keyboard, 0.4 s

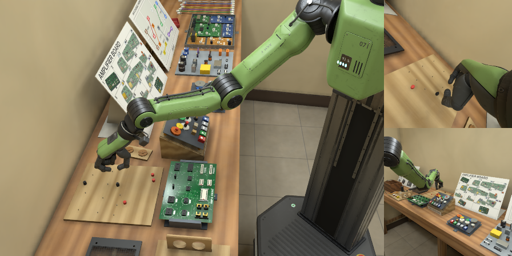R -254 821 785, 1 100 0, -98 1 -18, 7, tips 17 31 107, 18 63 108, 6 43 74, -10 40 66. Base. Camera 894, -1 64 77, 100 2 0

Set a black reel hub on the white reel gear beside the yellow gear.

> f7
